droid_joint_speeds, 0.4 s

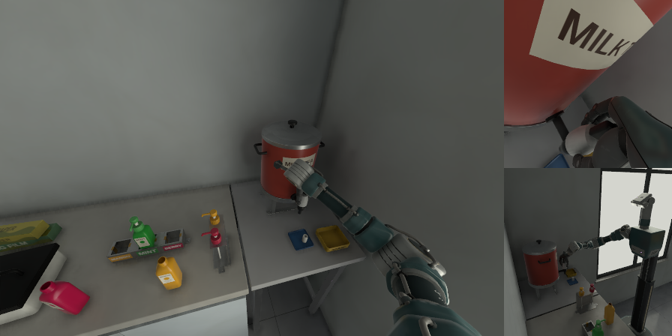R joints 40 49 -34 96 22 -103 82, 569 -378 199, 0 0 -100, 43 -90 0, 39, tips 15 16 124, 24 70 125, 6 70 125, -9 40 65, -21 39 59. Torso joints 847. Base. Camera 138 -30 725, 78 -22 -58, -28 -96 0

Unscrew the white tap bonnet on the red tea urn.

[-0.26, 0.46, 0.10, 0.20, 0.61, 1.04, -1.12, 0.80, 0.005, 0.052, -0.009, -0.002, -0.021, -0.005, 0.001, -0.014, -0.007, 0.000, 0.000, -0.007, 0.000, 0.000, -0.008, -0.001, 0.000, 0.000, 0.000]
